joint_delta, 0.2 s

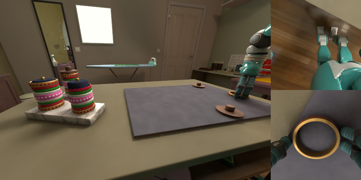R joints 70 122 -101 85 -52 51 40, 236 -704 27, 2 0 -100, -24 97 -1, 72, tips 0 -45 146, 12 44 147, -12 44 147. L joints 105 68 -37 124 -57 115 0, 328 179 304, 0 0 -100, 0 -100 0, 126, tips 0 75 145, 12 -74 147, -12 -74 147. Torso joints 435. Base. Head -34 20. Camera 181 -52 193, 78 -53 -34, -56 -83 0

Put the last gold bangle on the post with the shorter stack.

R500500501501500500501492t500504500i500495500m500495500 E501500
